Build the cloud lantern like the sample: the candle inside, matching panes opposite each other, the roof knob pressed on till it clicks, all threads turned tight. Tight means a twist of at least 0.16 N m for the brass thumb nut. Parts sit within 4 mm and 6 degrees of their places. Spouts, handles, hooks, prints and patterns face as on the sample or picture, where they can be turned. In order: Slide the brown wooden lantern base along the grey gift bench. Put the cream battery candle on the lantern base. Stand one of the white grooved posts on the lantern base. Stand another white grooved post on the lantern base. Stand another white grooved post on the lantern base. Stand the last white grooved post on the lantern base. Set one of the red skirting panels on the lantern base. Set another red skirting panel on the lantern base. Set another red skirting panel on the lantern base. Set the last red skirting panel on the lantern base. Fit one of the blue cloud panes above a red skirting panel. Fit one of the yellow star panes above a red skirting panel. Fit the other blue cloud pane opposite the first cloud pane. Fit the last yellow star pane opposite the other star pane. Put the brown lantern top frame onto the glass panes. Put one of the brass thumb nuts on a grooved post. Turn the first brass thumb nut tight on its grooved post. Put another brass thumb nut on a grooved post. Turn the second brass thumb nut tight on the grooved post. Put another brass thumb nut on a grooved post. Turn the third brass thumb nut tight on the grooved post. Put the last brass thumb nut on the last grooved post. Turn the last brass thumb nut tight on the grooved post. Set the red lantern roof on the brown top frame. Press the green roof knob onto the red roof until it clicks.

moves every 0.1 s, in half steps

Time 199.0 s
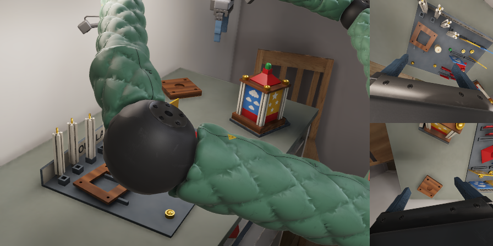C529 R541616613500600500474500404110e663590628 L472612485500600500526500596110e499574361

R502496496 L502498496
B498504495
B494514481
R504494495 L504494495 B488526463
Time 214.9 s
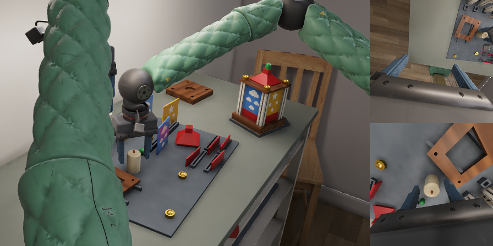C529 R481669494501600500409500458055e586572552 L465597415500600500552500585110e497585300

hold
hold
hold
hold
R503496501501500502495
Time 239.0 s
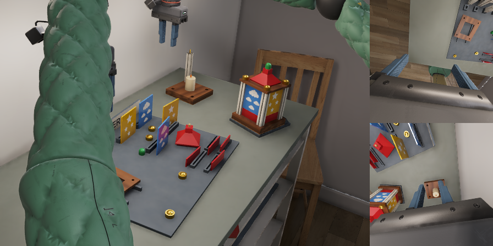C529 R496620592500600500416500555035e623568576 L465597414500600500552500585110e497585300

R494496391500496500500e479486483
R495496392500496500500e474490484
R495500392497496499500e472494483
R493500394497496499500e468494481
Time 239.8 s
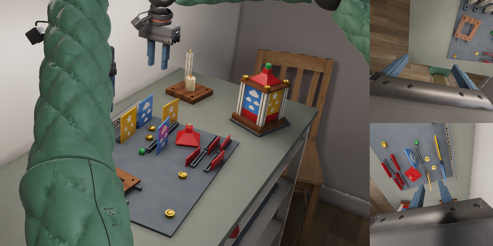C529 R490622544500600501413500550035e617559568 L465597414500600500552500585110e497585300

R473508400498496501500e438502465
R463510399e428506457
R456512407500496500500e420510450
R444514410500496500500e411516444
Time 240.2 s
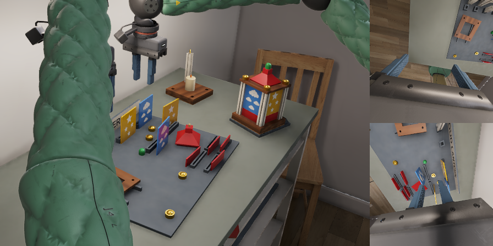C529 R481625522500600501412500547035e605558559 L465597415500600500552500585110e497585300

R434512417498496501500e408522439
R426514427498496501500e405530434
R421518433500496500500e401540429
R420518446500496500500e405542427
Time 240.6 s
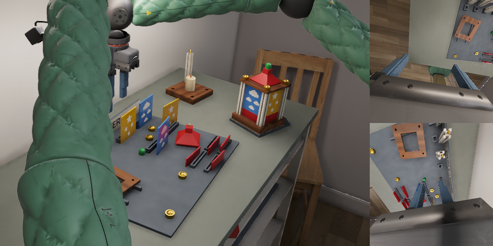C529 R464629506501600500410501545035e587561546 L465597414500600500552500585110e497585300

R419522456498496501500e409548426
R434524467499498503500
R456526481501498502500
R481522493
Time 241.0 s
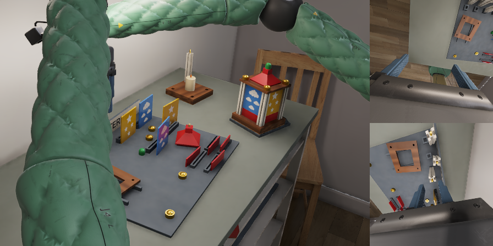C529 R450635500501600500410501543035e574568535 L465597415500600500552500585110e496585300

R497516499
R504506502
R503500501
hold
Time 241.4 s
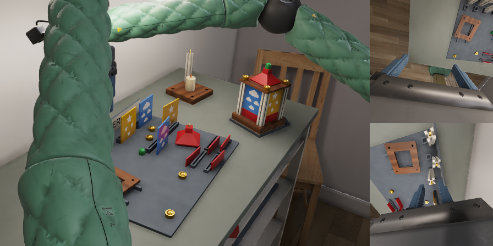C529 R450637500500600500410500543035e573570534 L466597415500600500552500585110e497585300

hold
hold
hold
R505496504
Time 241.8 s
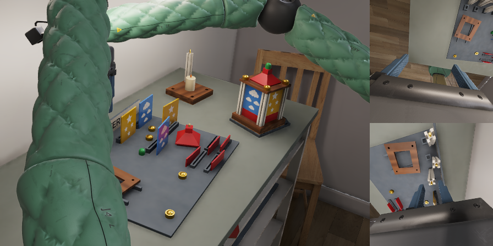C529 R450637500500600500410500543035e573570534 L465597414500600500552500585110e497585300

R506496506
hold
hold
hold
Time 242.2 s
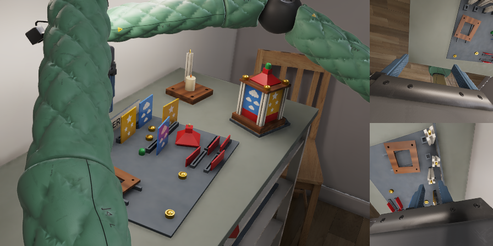C529 R450637500500600500410500543035e573570535 L465597415500600500552500585110e497585300

R503506501
R503520501
R503536501
R503546501500498500500
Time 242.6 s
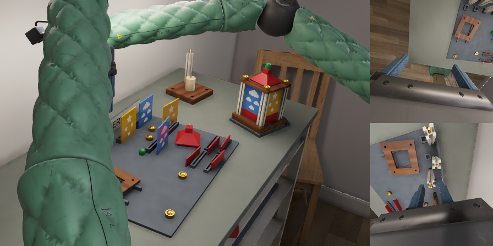C529 R450643500501600500409500543035e572572535 L465597415500600500552500585110e497585300

R504540502
R504524499
R504510499
hold
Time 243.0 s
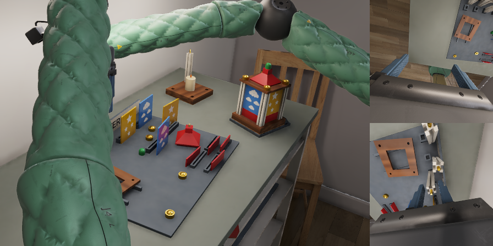C529 R450648500501600500409500542035e572575536 L465597415500600500552500585110e497585300

hold
R503496501500500500465
hold
hold
hold
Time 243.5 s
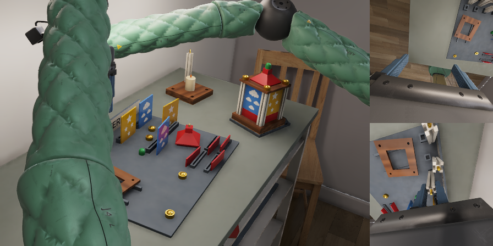C529 R450648500501600500409500542018e572575536 L465597415500600500552500585110e497585300

hold
hold
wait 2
R503486501
R504472502
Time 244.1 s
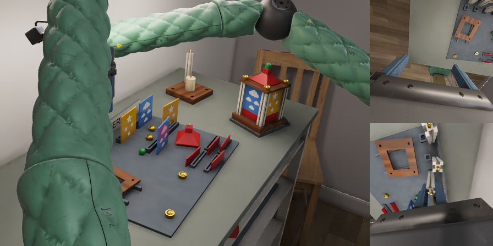C529 R450647500501600500409500542018e572575536 L465597415500600500552500585110e497585300

R510452508
R516434516498502501500e504482492
R526420535501504502500
R538420552501504502500
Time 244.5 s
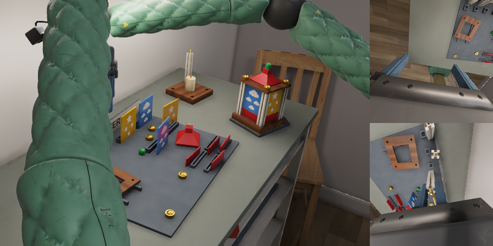C529 R454633506500600501410499544018e576568538 L465597414500600500552500585110e497585300

R548436567500504500500
R555450581499504498500
R558464586499504498500
R562472588500504500500e546496546
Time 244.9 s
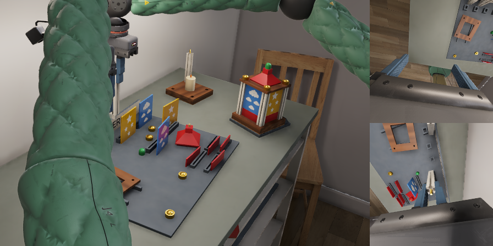C529 R465623523500600500411500546018e589563549 L465597415500600500552500585110e497585300

R563476590500504500500e548496542
R563480590500504500500
R564488592500504500500
R564490592500504500500
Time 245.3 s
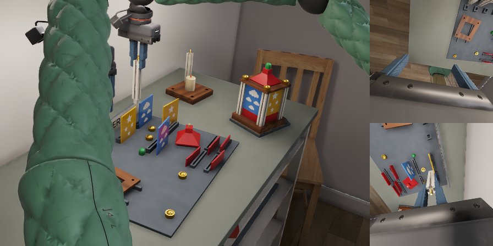C529 R480620545500600500413500549018e607561563 L466597415500600500552500585110e497585300

R563494590500504500500e543512539
R564496592502504499500e544510536
R563498590502504499500e544516536
R564500592500504500500e544520536
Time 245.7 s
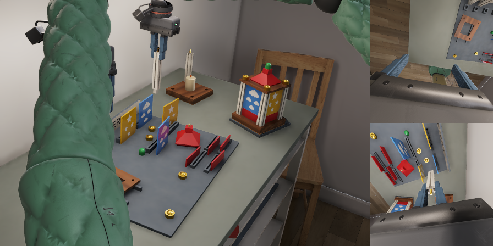C529 R492620563500600500414500551018e618562570 L465597414500600500552500585110e497585300

R563504590500504500500e541522532
R563504590500506500500e539522529
R564506592e539524529
R563508590500504500500e538524527
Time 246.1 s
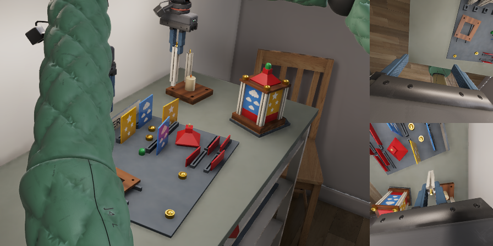C529 R505622583500600500416500554018e632565578 L465597415500600500552500585110e497586300

R562512588500504500500e534524525
R564512592500504500500e533526524
R563514590500504500500e532528522
R563516590500504500500e529530521
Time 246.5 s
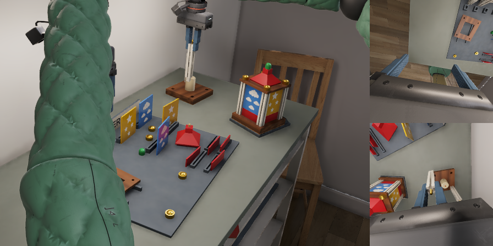C529 R519626603500600500418500557018e644569584 L466597415500600500552500585110e497586300

R562520588502504499500e525530519
R561524587502504499500e521530517
R558530582500504500500e520530515
R553536578500504500500e515532514
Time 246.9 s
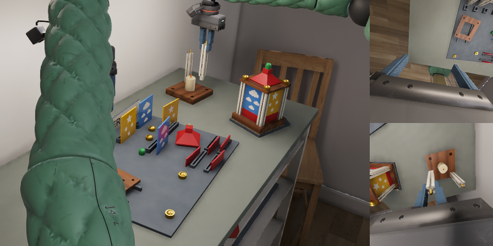C529 R531632622500600500420500559018e654574588 L466597415500600500552500585110e497585300

R544542562500504500500e506532513
R531544542
R515532519
R505520504503502501500
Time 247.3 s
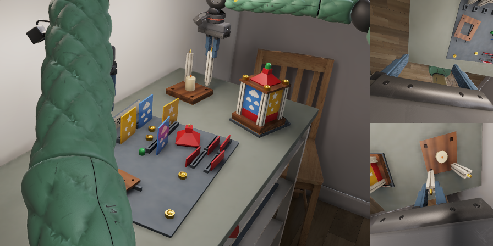C529 R537641630500600500420500561018e658580591 L466597415500600500552500585110e497586300

R502508499
R502500496500500500500
R502496496
hold
hold
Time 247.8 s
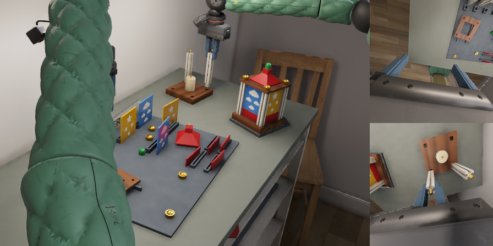C529 R537642630500600500421500561018e659580591 L466597415500600500552500585110e497586300

R502496499
R501496497
R499496496
R499496496
hold
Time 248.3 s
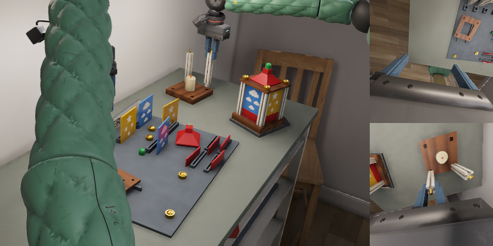C529 R536642629500600500421500561018e658580591 L466597415500600500552500585110e497586300

hold
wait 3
R502502496
R502508496
R503512498
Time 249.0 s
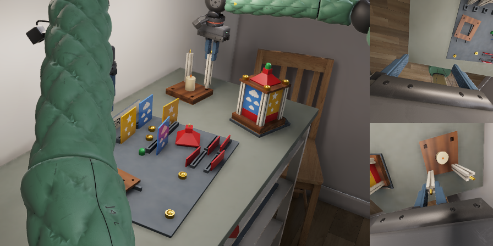C529 R536644629500600500421500561018e658581591 L466597415500600500552500585110e497586300

R503512498
R502510499
R502506499
R502506499
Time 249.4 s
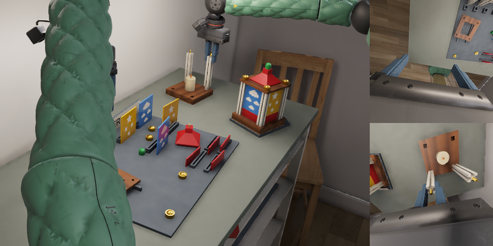C529 R537645629500600500421500561018e658582591 L466597415500600500552500585110e497585300

hold
hold
R502512499
R501520497
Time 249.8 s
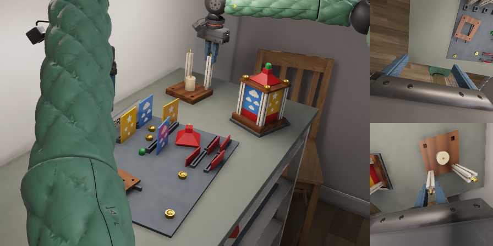C529 R536645629500600501421500561018e658582591 L466597415500600500552500585110e497586300

R501528497500500500500
R502538499
R503546501
R503554501
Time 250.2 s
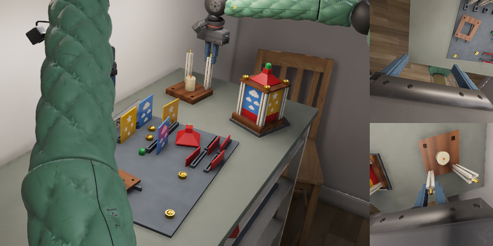C529 R536646629500600502421499561018e657582592 L466597414500600500552500585110e496586300

R503560501e481518503
R503558501e483520504
R503550501
hold
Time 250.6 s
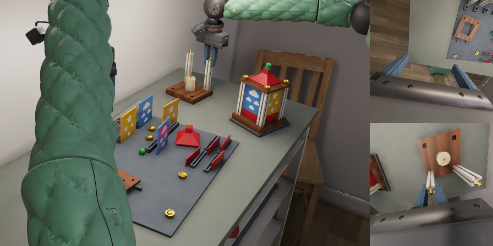C529 R536649629501600502421500561018e656583592 L466597414500600500552500585110e496585301

hold
R504520499
R504500499497500499514
R504496499
hold
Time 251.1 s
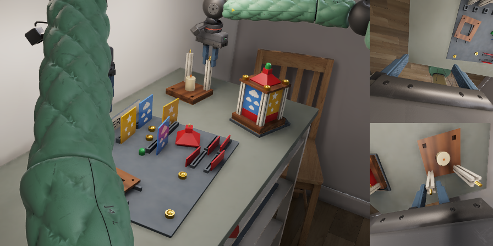C529 R536649629502600501421501561032e657583592 L465598415500600500552500585110e496586300

hold
hold
hold
hold
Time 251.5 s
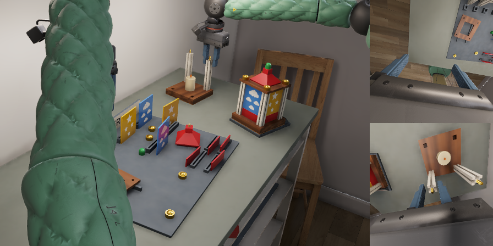C529 R537648629501600501421500561032e658582592 L466597415500600500552500585110e497585300

hold
hold
R502486499
R502470496
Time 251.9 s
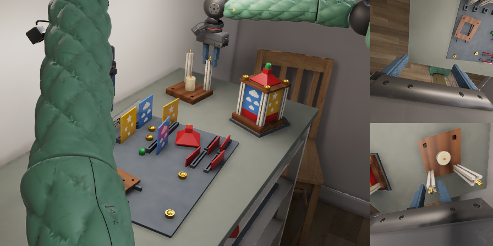C529 R536648629501600500421501561032e658582592 L466597415500600500552500585110e497585300

R499448491
R493432486500500500503e472476487
R480424470e464468483
R466426453e453470481
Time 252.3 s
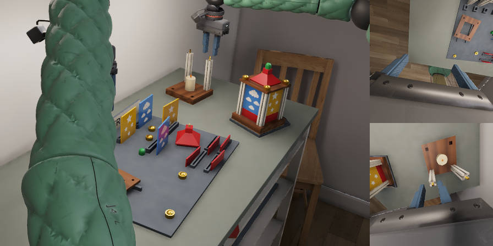C529 R534635626501600500421501561035e656577590 L466597415500600500552500585110e497585300

R452440436e442474479
R440456422e434478477
R435468418e428482476
R432474418e424486474
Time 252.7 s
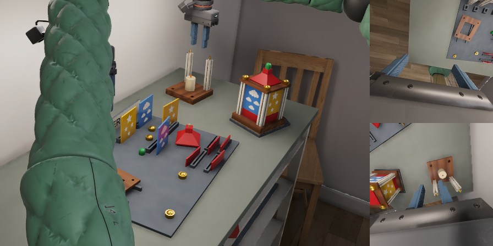C529 R522625611501600501421501561035e646570585 L465597415500600500552500585110e497585300

R428480416499502503500e418488471
R430484417e417490470
R428486418500500500500e412494466
R426488420e408498463
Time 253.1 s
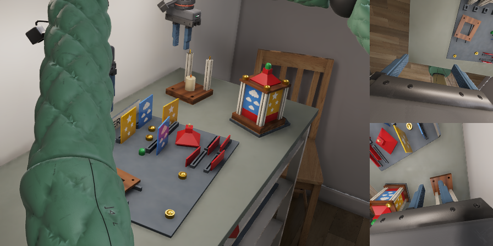C529 R505621592501600501421500562035e632566579 L466597415500600500552500585110e497585300

R427492421e413500460
R426492420e410504457
R430494422e412506456
R428496416e409506451
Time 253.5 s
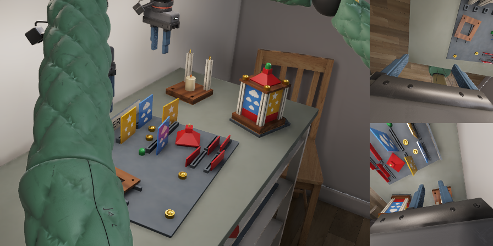C529 R489620575501600501421501561035e616564570 L465597414500600500552500585110e497585300

R430496417e409510448
R430498417e409514444
R432500418e412516441
R434500414e414518440
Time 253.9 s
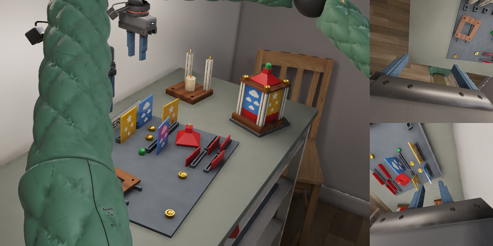C529 R473620556501600501421501561035e600564560 L465597414500600500552500585110e497585300

R438502412499500503500e412520438
R439502411e417522435
R443504408e418524432
R446506406e419526430
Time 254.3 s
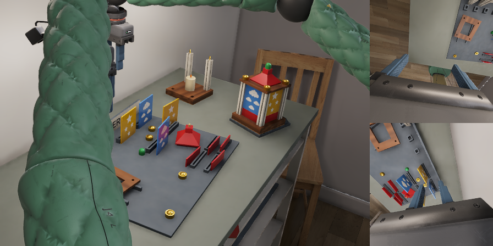C529 R458622536500600500421500561035e586565547 L465597415500600500552500585110e497585300

R452508407e421528430
R454510403e426528427
R458512403e431528426
R464516401e435530428
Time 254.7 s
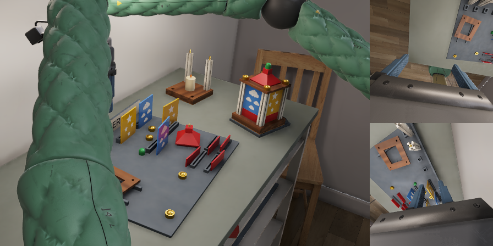C529 R447625515500600500421500561035e574567534 L465597414500600500552500585110e497585300

R470520402
R474526409498502501500
R483536429
R490538449
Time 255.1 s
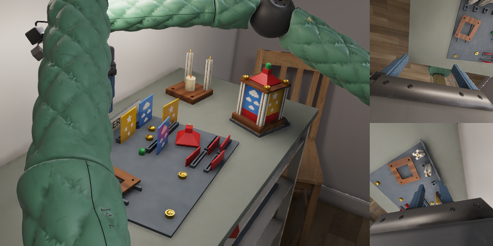C529 R441631495500600500422500562035e566570524 L465597414500600500552500585110e496585300

R498530475
R502522492
R506510501
hold
